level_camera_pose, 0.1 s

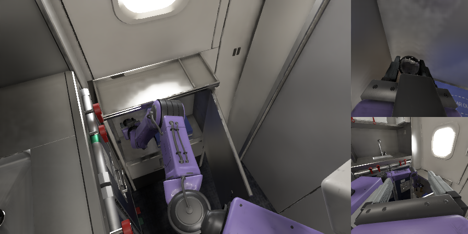R 398 400 293, -97 7 24, 22 -15 96, 94. L -236 1014 653, -41 54 74, 87 0 49, 50. Camera 1131, 0 83 56, 100 0 0
R600600323403507524522485596094 L441754413459554574587500549050

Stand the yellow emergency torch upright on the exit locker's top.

L441752412459555573587500549040
